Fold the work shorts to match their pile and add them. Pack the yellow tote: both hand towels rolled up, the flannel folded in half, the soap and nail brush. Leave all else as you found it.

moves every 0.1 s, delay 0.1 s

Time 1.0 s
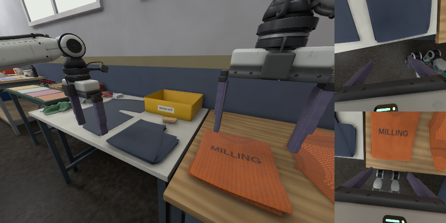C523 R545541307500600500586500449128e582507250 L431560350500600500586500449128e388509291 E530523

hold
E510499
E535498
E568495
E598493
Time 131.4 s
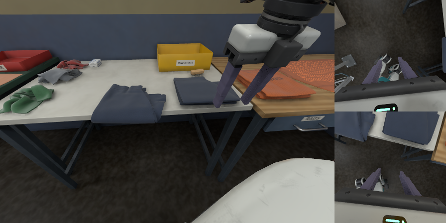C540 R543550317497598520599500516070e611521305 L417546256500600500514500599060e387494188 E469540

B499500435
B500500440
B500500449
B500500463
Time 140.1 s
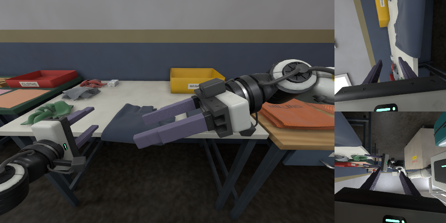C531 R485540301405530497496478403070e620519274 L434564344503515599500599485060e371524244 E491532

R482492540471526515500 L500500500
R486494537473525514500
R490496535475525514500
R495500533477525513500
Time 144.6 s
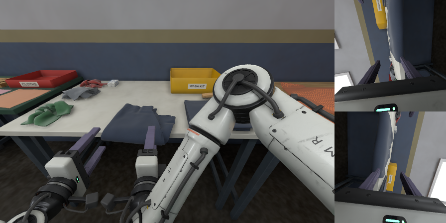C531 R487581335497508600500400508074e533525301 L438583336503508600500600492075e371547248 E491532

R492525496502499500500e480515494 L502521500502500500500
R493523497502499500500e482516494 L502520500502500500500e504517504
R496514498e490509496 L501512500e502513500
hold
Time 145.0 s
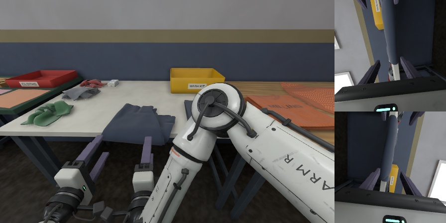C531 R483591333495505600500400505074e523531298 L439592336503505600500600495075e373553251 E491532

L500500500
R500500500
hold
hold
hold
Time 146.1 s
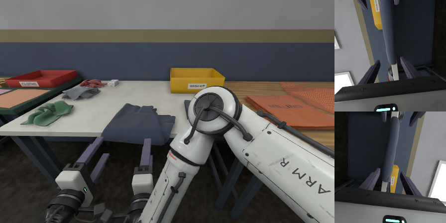C531 R483592333495505600500400505074e523532298 L439593336503505600500600495075e373554251 E491532

R502504521504502500500e512516508 L502504517503503500500
R502503520503502500500e510515506 L501503516503503500500
R501502517e511509506 L501502515
R500500514e510505505 L501501513
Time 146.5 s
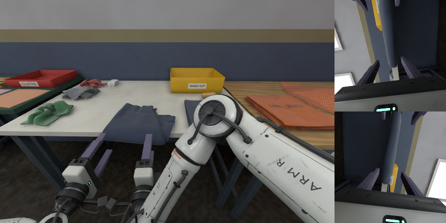C531 R484593341499500600500400500080e527538301 L439594343506500600500600500080e375555253 E491532

R500500513500500500500e511504505 L501500512
R500500513e509505504 L501500512
R500501513e510505504 L500500512
R500499513e510503504 L501499512
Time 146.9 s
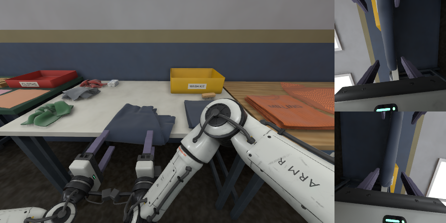C531 R484595347499500600499400500080e532541303 L440595348507500600500600500080e377555256 E491532

R500500513e508504503 L501501512
R500499512500500500488e508501503 L501499511500500500488
R501500507e505502502 L500499506
R500499502500499500477 L500499502500500500477
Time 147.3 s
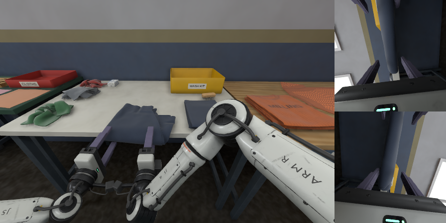C531 R484594353499500600499400500080e535542304 L440594354507500600500600500080e378554259 E491532

L500499500
R500498500500500500465 L500499500500500500476
hold
R500498500500500500489 L500498500500500500488
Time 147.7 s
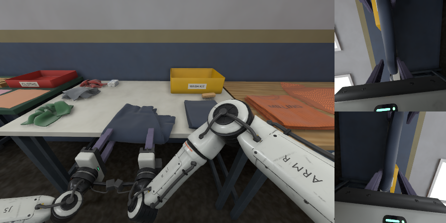C531 R484594353499500600499400500045e536542305 L440594354507500600500600500046e378554259 E491532

R500498500
R500498500501500500490 L500498500500500500490
R500499500501500500489 L500499500500500500489
R500499500500500500490 L500498500500500500490
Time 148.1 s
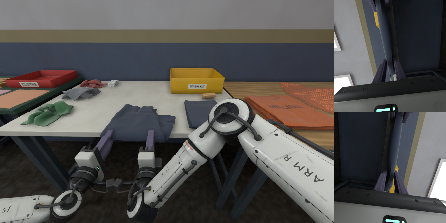C531 R484593353499500600499400500025e536541305 L440593354507500600500600500024e378554259 E491532

R500498500500500500490 L500498500500500500490
R500498500500500500492 L499498501500500500493
R500499500500500500493 L499499501500500500493
R500499501500500500495 L499499500500500500495
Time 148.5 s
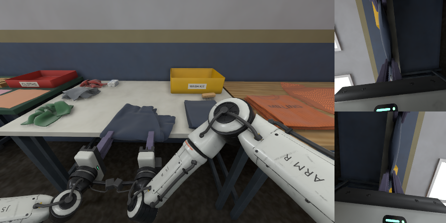C531 R484592353498500600499400500010e536541305 L440592354507500600500600500011e378554258 E491532

R500499501500500500495 L500499500500500500495
R501499500500500500495 L500499500500500500495
R501500500
hold
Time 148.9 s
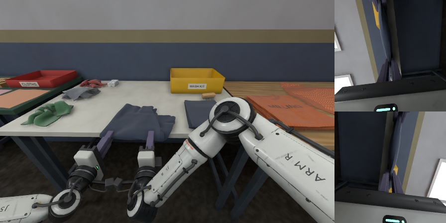C531 R484592353498500600499400500010e536540305 L440592354507500600500600500010e378553258 E491532

hold
hold
hold
R500492500 L500492501
R500484500 L500484501
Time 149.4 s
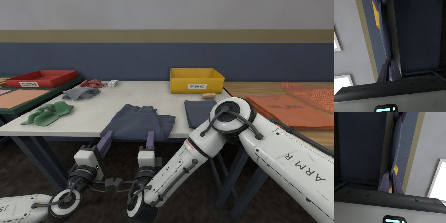C531 R484592353498500600499400500009e536540305 L440592354507500600500600500009e378553258 E491532

R500480500 L500481500
R500480500 L500481500
R500480500 L499481500
R501481501e503485499 L499480500e498489498
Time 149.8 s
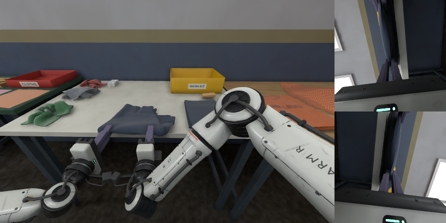C531 R484583353498500600499400500009e539535305 L440584354507500600500600500009e376550257 E491532

R502480505e506483499 L501479503501499500500e501488502
R503479509501498500500e512482500 L502479506501497500500
R503479510500497500500e514482500 L503479507500497500500
R503479511e513482499 L503479507500497500500
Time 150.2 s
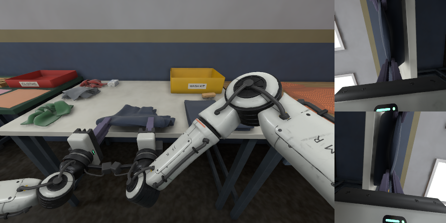C531 R485574356496500600499400500009e542528305 L441575356505500600500600500009e376545257 E491532

R503479511500498500500 L503479506500497500500
R503480511501497500500 L503480507500497500500
R503479510501497501500 L503479507501497500500
R502479510500497500500 L502479507501497500500
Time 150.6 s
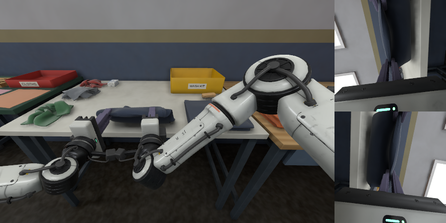C531 R486566360493500600500400500009e548520304 L442566359501500600500600500009e378541260 E491532

R503478511500497500500 L502479507501497500500
R503479511501497500500 L503478507501497500500
R504479513501497500500e515485495 L504479508500497500500e509486509
R505479515501497500500e516484494 L505479510500496500500
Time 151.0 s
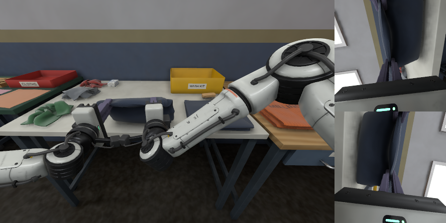C531 R487557365488500599499400500009e556514303 L444557362497500600500600500009e380537263 E491532

R506479516500496500500 L506479510500496500500
R505479517500496500500 L506479510500496500500
R505478516500496500500 L506479510501496500500
R505479516501496500500 L506479510501496500500
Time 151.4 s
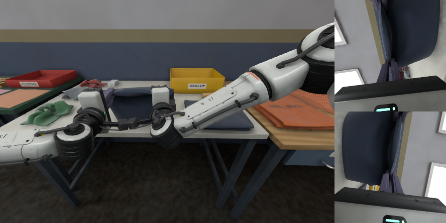C531 R489547373483501599499400500009e564508301 L446547367491500600500600500009e385532268 E491532

R505479516501496500500 L506479510501496500500
R505479516500496501500e516491493 L506479510500496500500
R505479516500496500500e515491493 L505479510500496500500
R505480515501496500500e514494494 L505480509501496500500
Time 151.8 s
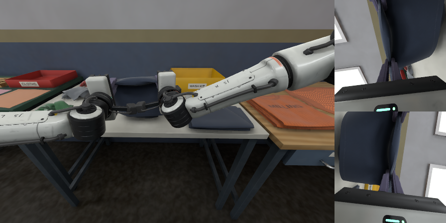C531 R491539380477501597500400501009e571505298 L449539371485500599500600500009e391528272 E491532

R503487509 L504488506
L501496502
hold
R500500499 L499499499500500500500
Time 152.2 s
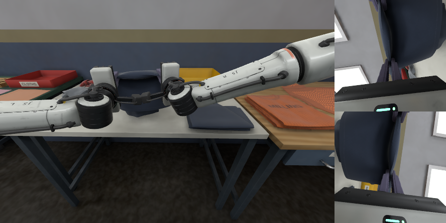C531 R493534383474500597500400500009e575503296 L450534373482499598500600501009e395525275 E491532

hold
hold
L500500500
hold
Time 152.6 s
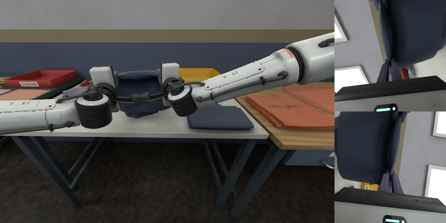C531 R492534383474500597500400500009e575503296 L450534373482500598500600500009e395525274 E491532

hold
hold
hold
hold
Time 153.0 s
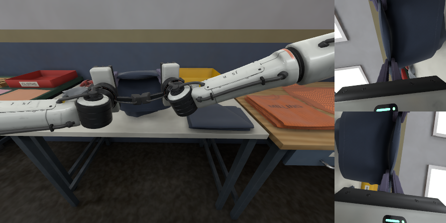C531 R493534383474500597500400500009e575503296 L450535373482500598500600500009e395525275 E491532

hold
hold
hold
hold
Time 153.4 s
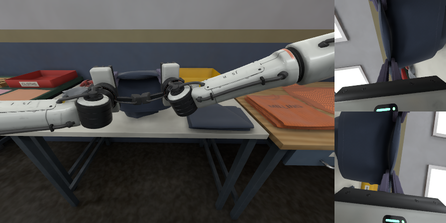C531 R493534383474500597500400500009e575503296 L450535373482500598500600500009e395525275 E491532

hold
hold
hold
hold
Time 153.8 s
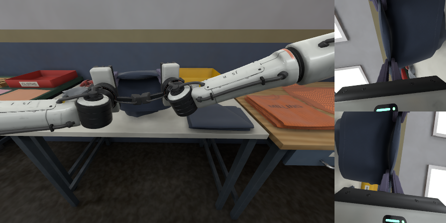C531 R493534383474500597500400500009e575503296 L450535373482500598500600500009e395525275 E491532

hold
hold
hold
hold
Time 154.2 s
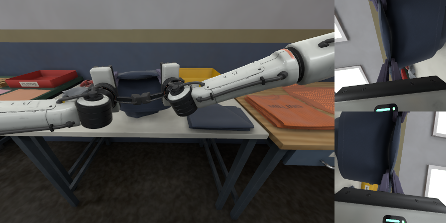C531 R493534383474500597500400500009e575503296 L450535373482500598500600500009e395525275 E491532

hold
hold
hold
R500498501500499500500 L500498500
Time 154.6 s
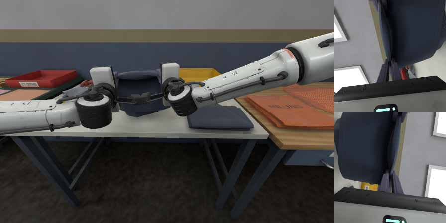C531 R493534383474500597500400500009e575503296 L450535373482500598500600500009e395525275 E491532

R501492506500497500500 L502492501500497500500e509492504
R502485511501494500500 L505485503500494500500
R503482513501492500500 L506481503501492500500
R503482514500492500500 L506482503501492500500
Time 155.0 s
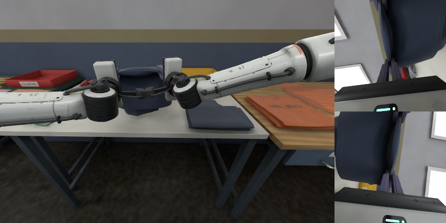C531 R493530386469500595500400500009e578503295 L451530374476500597500600500009e398522276 E491532

R502482514500492500500 L506482503501492500500
R502482512501493500500 L505483502500493500500
R502489507 L503489501
L501496500
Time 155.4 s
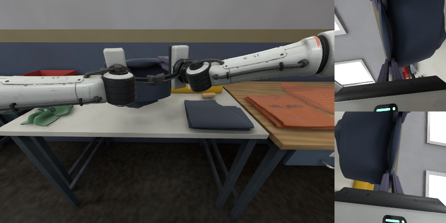C531 R494523392459500591499400500009e584503293 L454523375466500594500600500009e408519280 E491532

hold
R500500500500500501500
hold
hold
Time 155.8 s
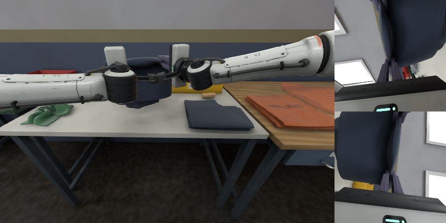C531 R494523392458500591500400500009e584503293 L454523375466500594500600500009e408518281 E491532

hold
B501500494
B504500481
R502500500 B507500465
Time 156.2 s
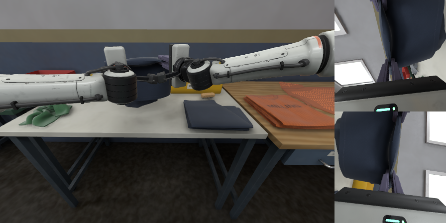C531 R494523392458500591500400500009e584503294 L454523375466500594500600500009e408518280 E491532

R503500501 L502500501 B510500450
B512499440
R502499500 B513499433
L501500500 B514499430
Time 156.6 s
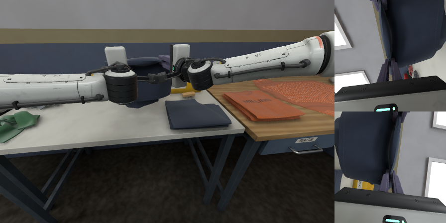C531 R494523392458500591500400500009e583503294 L454523375466500594500600500009e407518278 E491532

B514499432
B513499438
B510500446
B508500458
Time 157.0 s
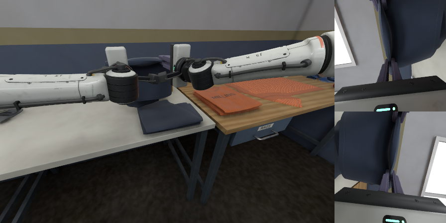C531 R495523392458500591500400500009e583503294 L454523375466500594500600500009e408518278 E491532

R499499499 B505500474
R498500500 L498499499 B502500490
R497499500 L497499499
hold
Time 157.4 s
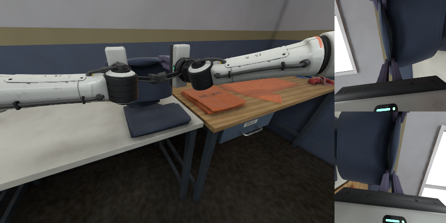C531 R494523392458500591500400500009e585503293 L454523375466500594500600500009e409518281 E491532

hold
hold
hold
hold
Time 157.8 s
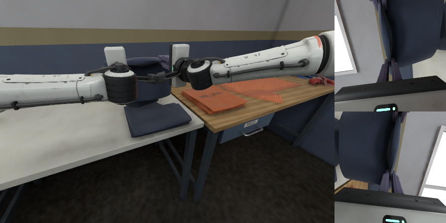C531 R494523392458500591500400500009e584503293 L454523375466500594500600500009e408518281 E491532

hold
hold
hold
hold
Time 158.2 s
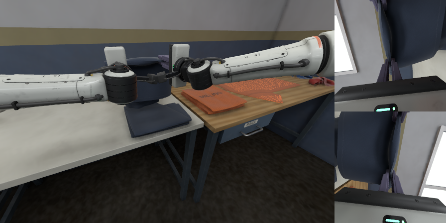C531 R494523392458500591500400500009e584503293 L454523375466500594500600500009e408518281 E491532

hold
hold
hold
hold
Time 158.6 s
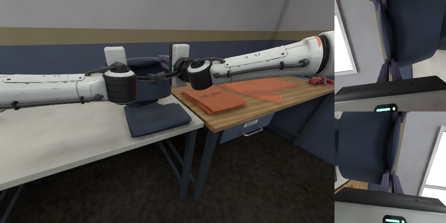C531 R494523392458500591500400500009e584503293 L454523375466500594500600500009e408518281 E491532

hold
hold
hold
hold
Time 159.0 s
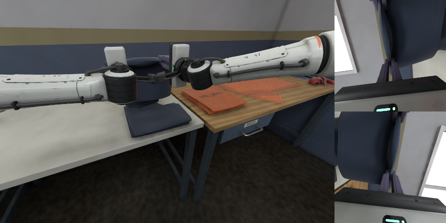C531 R494523392458500591500400500009e584503293 L454523375466500594500600500009e408518281 E491532

hold
hold
hold
hold
hold
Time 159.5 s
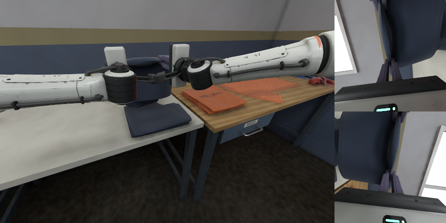C531 R494523392458500591500400500009e584503293 L454523375466500594500600500009e408518281 E491532

hold
hold
hold
R498501513 L499500511500499500500
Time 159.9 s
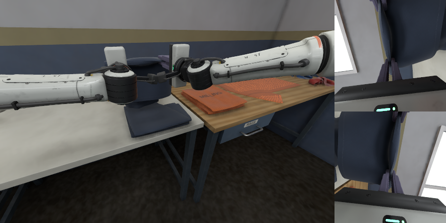C531 R494523392458500591500400500009e584503293 L454523375466500594500600500009e408518281 E491532

R497502526 L498501523500498500500
R497503531 L498503528500498500500
R497502530 L497503527501498501500
R497501529 L497501526501498501500
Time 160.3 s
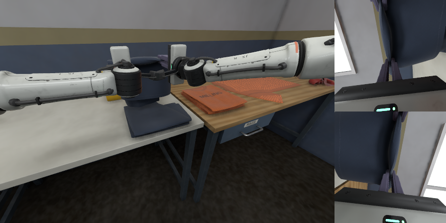C531 R493524403458500591500400500009e580507296 L453524385463500593500600500009e412520283 E491532

R497502530e481509509 L497502526500498500500
R497501530 L497502526500498500500
R497501530 L497501527501498500500
R498502531 L498502527501498500500e522504506
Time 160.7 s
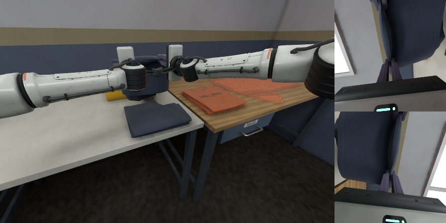C531 R491525416458500591500400500009e573511301 L452525396460500592500600500009e420523286 E491532

R498503529 L498503525500498500500
R499506517 L498505515
R501509505 L499509504
R502510500 L500511499
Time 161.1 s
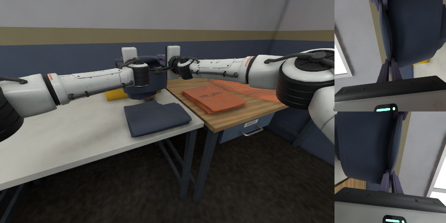C531 R490527425458500591500400500009e564518304 L451527405458500591501600500009e428525289 E491532

R501511499 L500512498
R501511500 L499513499
R501511499 L500511498
R504510493 L503509493
